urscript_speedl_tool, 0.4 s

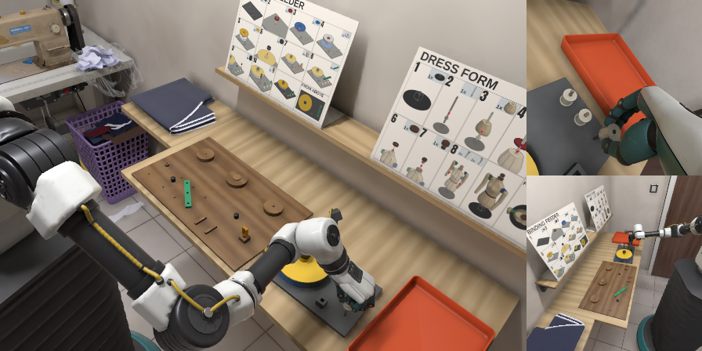R 265 841 538, 0 100 0, 94 1 -33, 15, tips 15 31 124, 24 61 125, 7 62 125, -10 42 59, -21 40 53. Base. Camera 919, 5 66 75, 100 -8 0

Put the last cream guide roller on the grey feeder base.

speedl(in_tool([0.000, 0.000, 0.007, 0.00, 0.00, 0.00]), a=5)
rq_move(254)
set_thumb([0.000, 0.000, 0.000])
set_index([0.000, 0.000, 0.000])
set_middle([0.000, 0.000, 0.000])
set_ring([0.000, 0.000, 0.000])
set_little([0.000, 0.000, 0.000])
set_base([0.000, 0.000, 0.000])
